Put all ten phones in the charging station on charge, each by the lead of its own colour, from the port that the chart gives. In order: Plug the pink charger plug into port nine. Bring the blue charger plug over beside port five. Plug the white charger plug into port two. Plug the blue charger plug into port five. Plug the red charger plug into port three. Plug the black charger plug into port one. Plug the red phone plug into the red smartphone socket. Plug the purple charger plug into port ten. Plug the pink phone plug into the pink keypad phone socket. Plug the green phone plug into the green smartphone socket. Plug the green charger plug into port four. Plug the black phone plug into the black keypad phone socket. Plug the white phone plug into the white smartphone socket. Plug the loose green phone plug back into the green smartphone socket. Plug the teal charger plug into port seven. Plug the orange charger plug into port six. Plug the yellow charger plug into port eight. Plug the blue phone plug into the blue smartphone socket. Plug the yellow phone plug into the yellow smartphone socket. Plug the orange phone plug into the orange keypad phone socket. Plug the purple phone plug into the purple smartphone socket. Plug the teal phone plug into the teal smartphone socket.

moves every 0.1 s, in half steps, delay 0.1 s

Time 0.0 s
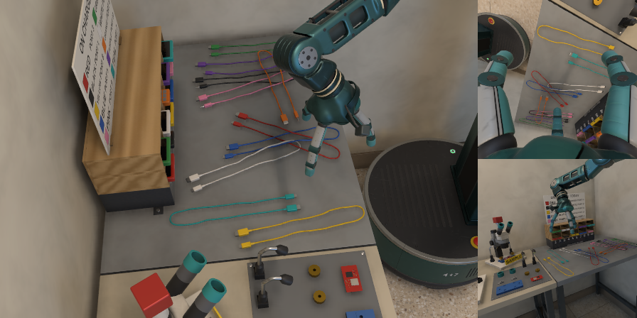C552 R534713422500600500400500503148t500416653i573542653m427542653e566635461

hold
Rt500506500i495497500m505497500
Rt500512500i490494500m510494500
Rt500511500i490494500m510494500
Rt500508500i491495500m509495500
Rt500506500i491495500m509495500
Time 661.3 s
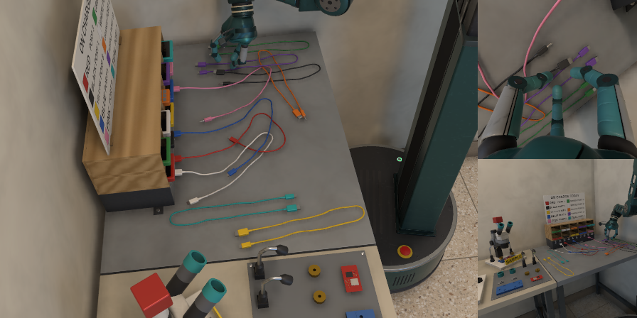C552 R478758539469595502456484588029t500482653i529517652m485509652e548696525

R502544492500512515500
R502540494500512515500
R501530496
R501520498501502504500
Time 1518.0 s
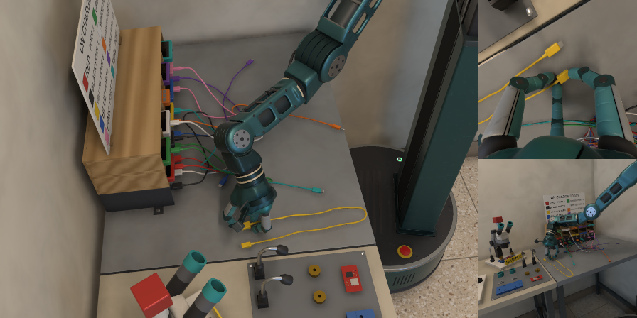C552 R492765407491600499436495577024t500484653i526515653m486508653e533695466

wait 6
Rt500507500m505497501
Rm505497501
Rm506497500
Rm504498499
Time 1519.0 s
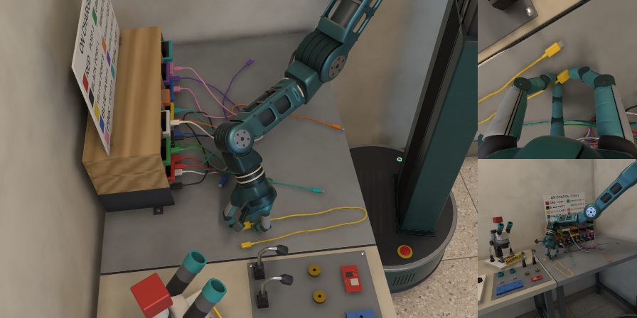C552 R492765407491600499436495577018t500490653i526515653m489506654e533695466

Rt500504499m506496497
Rt500505498m508496496
Rt500506497m509495495
Rt500506496m510494495
Rt500507495m510494494
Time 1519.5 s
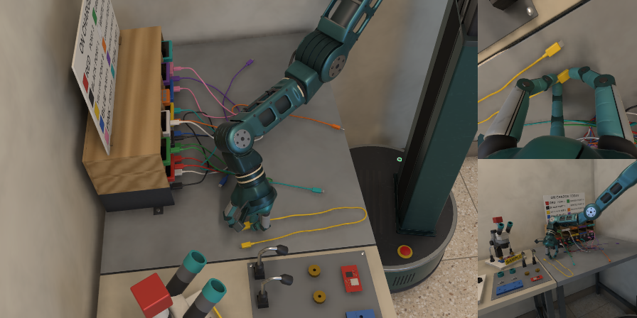C552 R492765407491600499436495577017t500491653i526515653m491505654e533695466

hold
hold
hold
R503500503500500500500
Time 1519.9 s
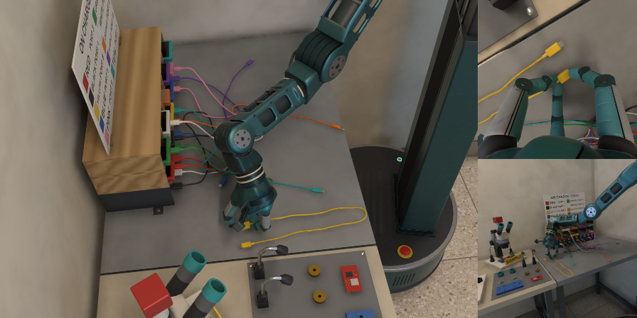C552 R492765407491600499436495577016t500491652i526515653m491505653e533695466

R505492504501500504500
R503480503499500512500t500501501m502499499
R504472501496500520500m503498498
R506480502498500514500t500502501m505497497
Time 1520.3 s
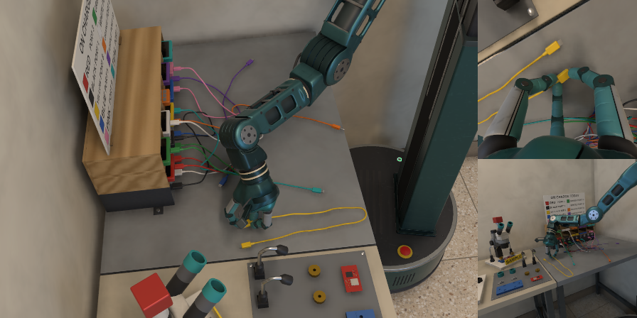C552 R493761407481598498437490577017t500490653i525515654m490506654e538701469

Rt500504500m508496496
Rt500505499m510494495
R498500499500500500500t500506497m510494494
hold
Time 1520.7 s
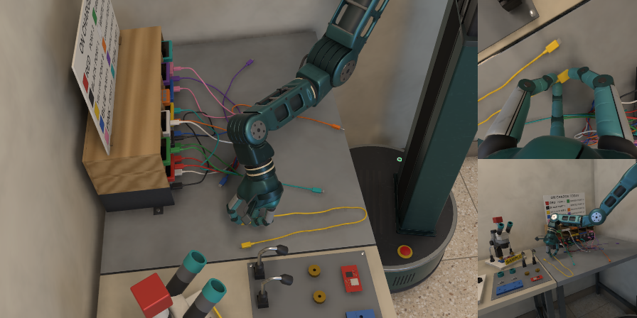C552 R493761407481598498437489577016t500491654i525515654m491505653e539702469

hold
hold
hold
hold
hold
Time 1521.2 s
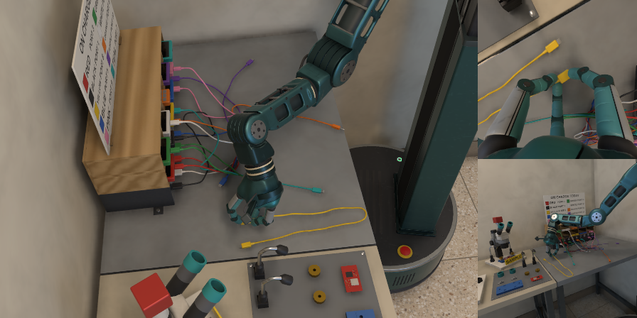C552 R493761407481598498437489577016t500491654i525515654m491505653e539702469

hold
hold
hold
Rt500501498i493496499m503498499
Rt500501497m504498498
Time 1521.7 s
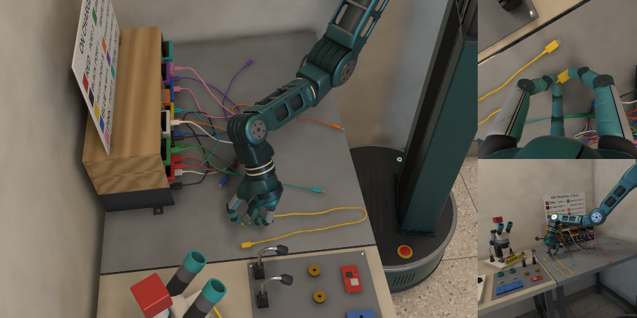C552 R493761407481598498437489577015t500490653i523513654m491505653e539702469

Ri493496499m506497498
Rt500504496i492495498m507496497
Rt500506496m509495495
Rt500508497m510495494
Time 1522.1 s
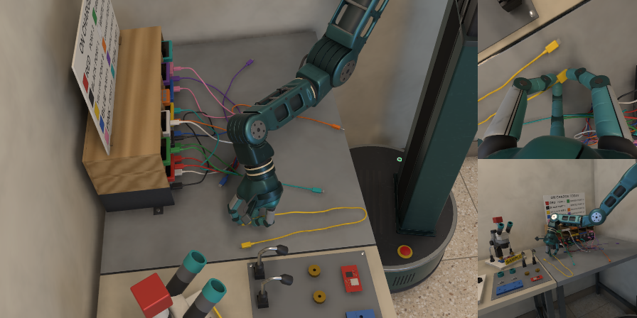C552 R493761407481598498437489577013t500490651i522513655m492505653e539702469

hold
hold
Rt500502501m502499499
Rm503498498
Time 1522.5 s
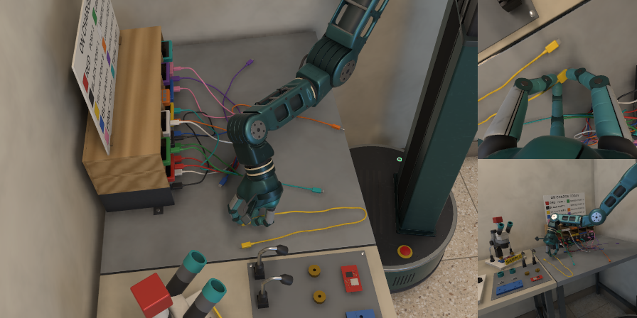C552 R493761407481598498437489577013t500491652i522513655m491505653e539702469

Rt500504501m505497498
Rt500505499m507496496
R501498502499500502500t500506497m509495495
R510482509495500505500t500507495m510494494
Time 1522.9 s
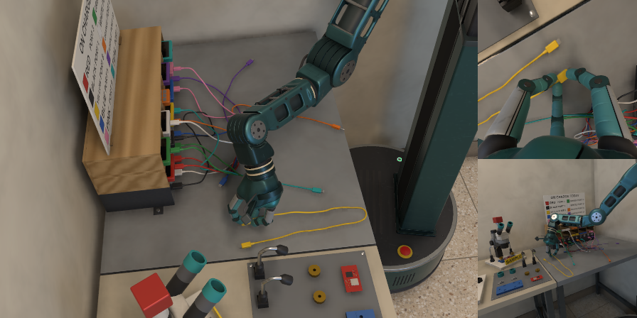C552 R493760408480598497437489577013t500491654i522513655m491505653e539702470

R520466518488498511500
R527458528480496519500
R530458540474496526500t500501499m502499499
R532458555473496530500t500502499m504498499
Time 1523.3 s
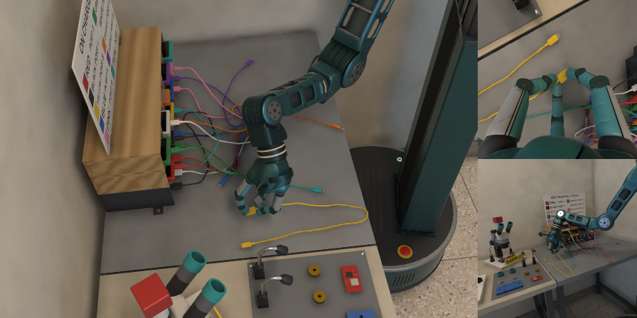C552 R498753413468593484437492577013t500490653i522513655m491505653e550713481

R533458566475496530500t500503498m505497498
R531462573480498528500t500505497m507496497
R528466578485498525500t500507497m509495496
R520470583490500522500t500508497m509495495
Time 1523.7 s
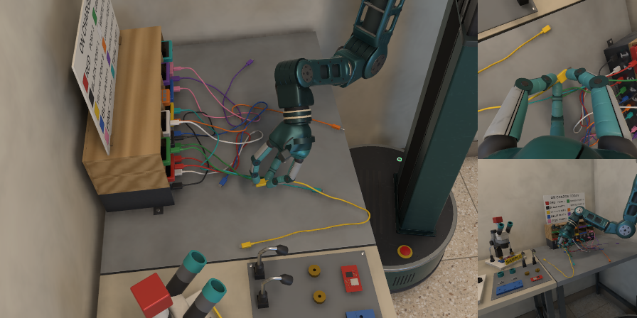C552 R504744427451582469437491577013t500490653i522513655m491505653e566722499

R513476585492504521500
R507482587495506519500
R500484587497508518500
R494488588498510516500
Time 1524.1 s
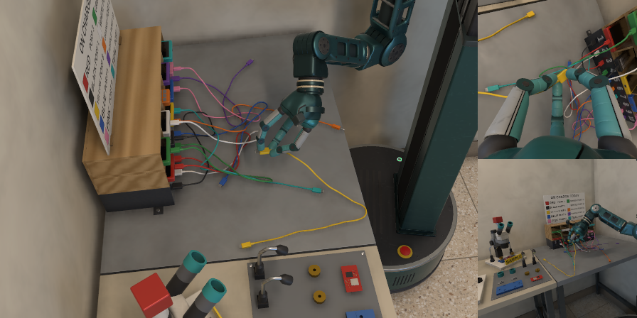C552 R505739448438571468442485580013t500491653i522513655m491505653e580723511

R490490587500512515500
R488492586502516515500
R486494585504516514500
R482494584504518514500
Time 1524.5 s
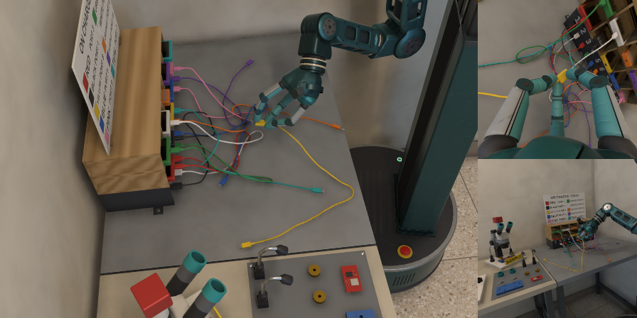C552 R502737464429565474451480585013t500491653i522513655m491505653e592722514

R480494586504518514500
R476492585504520514500
R475492582506520514500
R471494581506520514500
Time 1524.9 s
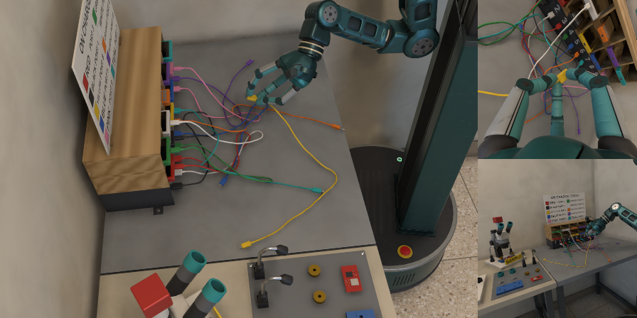C552 R497735483420558486465473590013t500491653i522513655m491505653e598721511

R467492580506518514500
R463492579508518515500
R456492575508516515500
R444492565508510517500
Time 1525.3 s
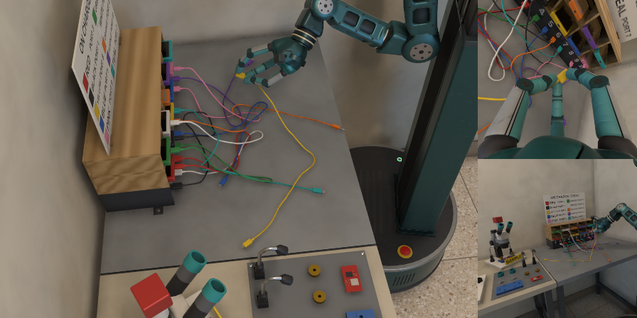C552 R489733499413550498479466592013t500491653i522513655m491505653e597721507

R435490554508506515500
R424490535508498515500
R416490518509492513500
R415492501509488511500
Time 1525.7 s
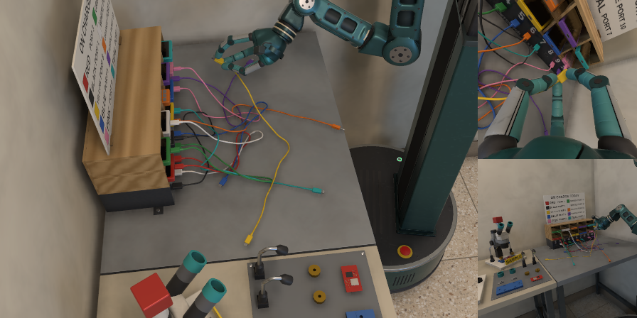C552 R473731508408540500482459589013t500491653i522513655m491505653e583723509

R415492491507486510500
R415492486504486507500
R419492485503488505500
R430494489503492503500
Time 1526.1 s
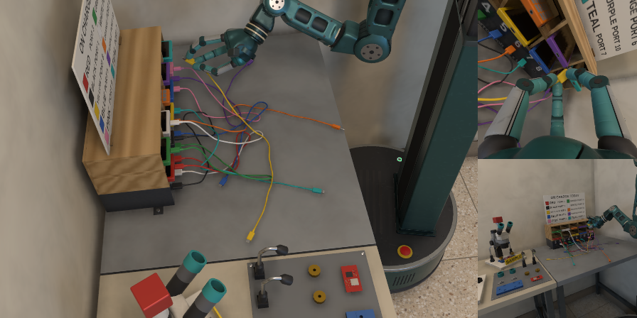C552 R455729505406534493476454585013t500491653i522513655m491505653e566722512

R446498493502496501500
R470498496500498500500
R490498497
hold
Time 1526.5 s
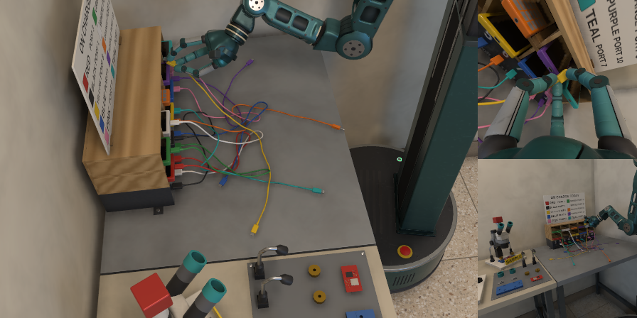C552 R448729504406534491475453585013t500491653i522513655m491505653e559721513

hold
hold
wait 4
R490500499
R482498499
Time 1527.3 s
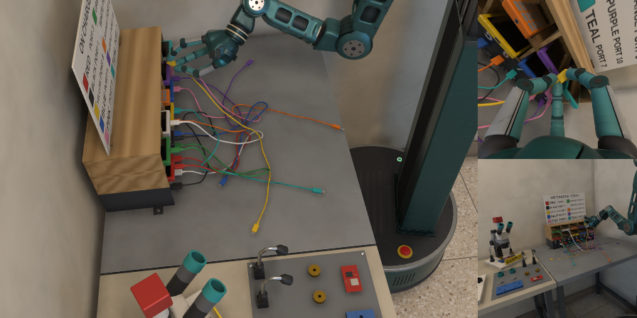C552 R448729504406534491475453585013t500491653i522513655m491505653e559721513

R485492500
R498486501
R506482502
R510482501
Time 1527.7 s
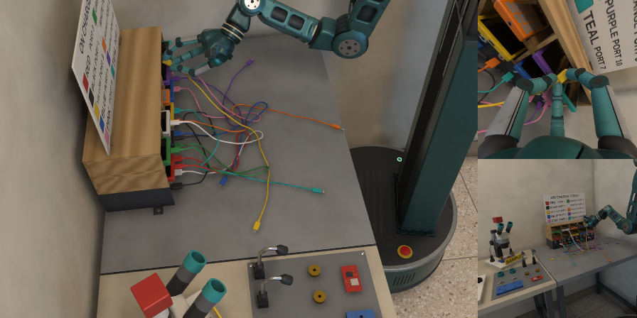C552 R446727504406534491475453585013t500491653i522513655m491505653e557720514

R510480501t500501500m502499499
R508482500t500501499m504498497
R504482501t500502498m506497496
R504484501t500504497m508496495
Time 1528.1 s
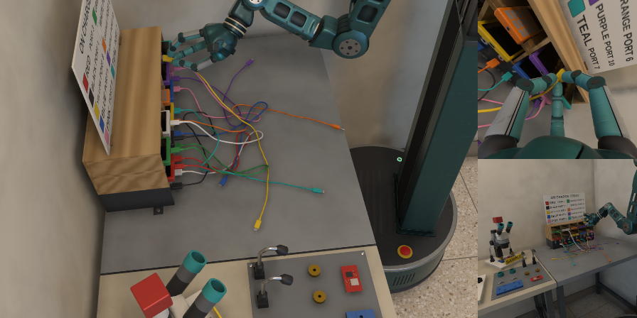C552 R447723504406534491475453585009t500490653i515509652m491505653e557720514

R502486501t500505497m509495495
Rt500507497
R500496500
hold
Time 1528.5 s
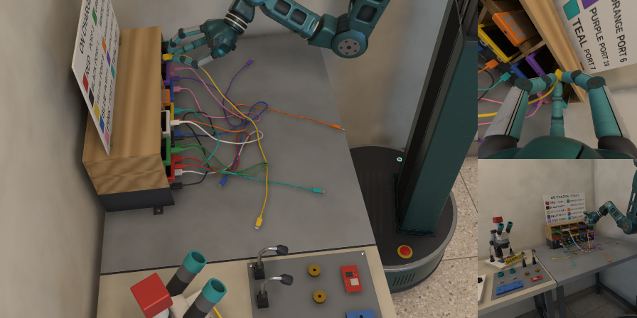C552 R448721504406534491475453585008t500490652i515509652m491505653e556720514

hold
hold
hold
hold
